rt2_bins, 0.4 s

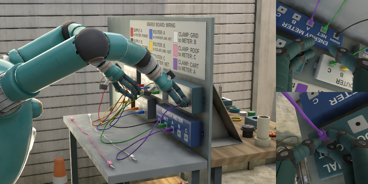R 653 -237 203, 69 0 -72, 28 92 27, 0, tips 0 -9 144, 12 15 147, -12 -4 141. L 525 -62 209, 67 0 -74, -30 92 -26, 24, tips 0 21 145, 12 -20 147, -12 -20 147. Base. Camera 26 -1455 510, 34 92 -19, 94 -35 -1

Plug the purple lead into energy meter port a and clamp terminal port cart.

0 126 130 128 128 128 128 217 128 120 129 128 135 127 128 143 132 128 128 128 128 128 128 208 128 128 128 128 128 128 128 128 128 128 128 128
